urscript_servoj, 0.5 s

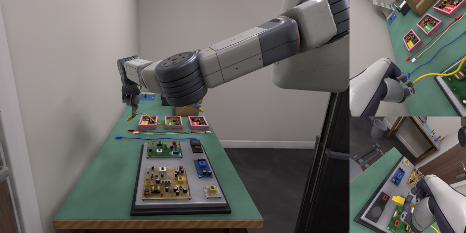R joints 53 39 -67 113 87 -70 -50, 403 -41 195, 10 3 -99, -39 92 -1, 0, tips 18 35 106, 19 51 108, 7 45 63, -10 43 57, -22 42 52. L joints 63 26 -70 75 78 -55 -31, 637 48 177, 11 3 -99, -35 94 -1, 0, tips 15 -39 125, 16 -55 126, 6 -45 66, -10 -42 59, -22 -41 53. Torso joints 790. Base. Camera 219 829 442, 28 -91 -30, -95 -31 3
servoj([0.9296, 0.6760, -1.1755, 1.9798, 1.5103, -1.2145, -0.8783]) # right
rq_move(255) # right
set_thumb([0.018, 0.035, 0.106]) # right
set_index([0.019, 0.051, 0.108]) # right
set_middle([0.007, 0.045, 0.063]) # right
set_ring([-0.010, 0.043, 0.057]) # right
set_little([-0.022, 0.042, 0.052]) # right
servoj([1.1001, 0.4549, -1.2131, 1.3116, 1.3534, -0.9554, -0.5430]) # left
rq_move(255) # left
set_thumb([0.015, -0.039, 0.125]) # left
set_index([0.016, -0.055, 0.126]) # left
set_middle([0.006, -0.045, 0.066]) # left
set_ring([-0.010, -0.042, 0.059]) # left
set_little([-0.022, -0.041, 0.053]) # left
set_torso([0.790])
set_base([0.000, 0.000, 0.0000])

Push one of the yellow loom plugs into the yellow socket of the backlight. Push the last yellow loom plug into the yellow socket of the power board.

servoj([0.7999, 0.4907, -1.2999, 2.2592, 0.7485, -1.0571, -0.5618]) # right
rq_move(254) # right
set_thumb([0.018, 0.039, 0.104]) # right
set_index([0.020, 0.047, 0.106]) # right
set_middle([0.007, 0.044, 0.065]) # right
set_ring([-0.010, 0.042, 0.058]) # right
set_little([-0.021, 0.041, 0.054]) # right
servoj([0.9862, 0.6796, -1.0713, 1.4108, 1.7783, -1.2344, -0.5747]) # left
set_thumb([0.016, -0.050, 0.121]) # left
set_index([0.018, -0.043, 0.122]) # left
set_middle([0.006, -0.044, 0.067]) # left
set_little([-0.022, -0.041, 0.054]) # left
set_base([0.000, 0.000, 0.0001])
